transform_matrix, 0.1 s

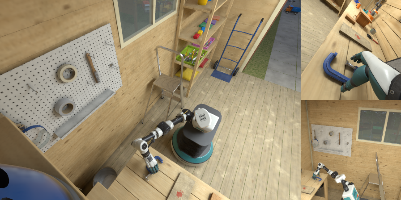R 736 -193 35, 3 3 -100, 24 97 4, 94, tips 15 -8 124, 21 101 126, 4 102 126, -13 103 122, -28 101 104. Camera 1028 -17 1239, -53 -36 -77, -57 82 0
matrix: -0.971 0.237 0.033 0.736 0.238 0.971 0.033 -0.193 -0.024 0.040 -0.999 0.035; gripper: 0.094; thumb: 0.015 -0.008 0.124; index: 0.021 0.101 0.126; middle: 0.004 0.102 0.126; ring: -0.013 0.103 0.122; little: -0.028 0.101 0.104

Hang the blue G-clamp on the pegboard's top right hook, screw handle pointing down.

matrix: -0.972 0.234 0.030 0.736 0.235 0.971 0.034 -0.193 -0.021 0.040 -0.999 0.029; middle: 0.004 0.101 0.125
